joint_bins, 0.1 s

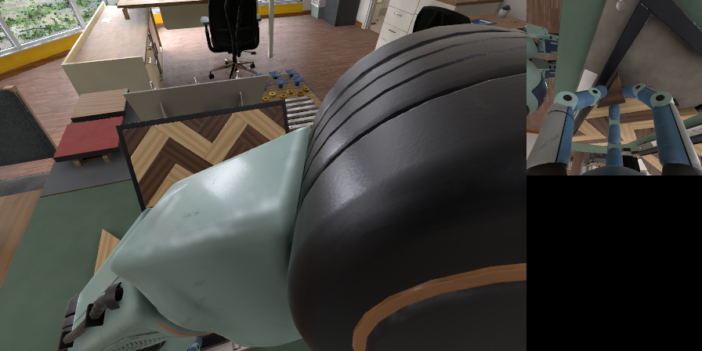R joints -62 14 123 -31 50 85, 203 286 43, 14 -23 -96, 99 1 14, 26, tips 0 -21 147, 19 11 146, -18 10 146. Torso joints 171. Base. Camera 57 188 601, 66 -19 -72, -27 -96 0

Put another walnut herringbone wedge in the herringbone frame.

128 128 128 128 127 128 20 128 128 128 128 128 128 128 128 128 128 128 128 128
